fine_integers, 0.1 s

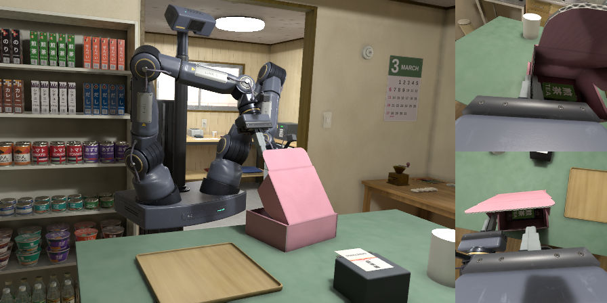R 433 12 247, 49 0 -87, -2 -100 0, 0. L 501 149 139, 87 0 -49, 1 -100 1, 2. Base. Camera 1289 -824 417, -77 62 -14, 63 78 4
43322,1243,24729,30383,-247,7945,0,50133,14940,13889,27087,227,15784,219,0,0,0

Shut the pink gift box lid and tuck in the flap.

46104,3724,27398,30989,-123,5025,0,50141,14919,13960,26999,245,15931,398,2,10,-3
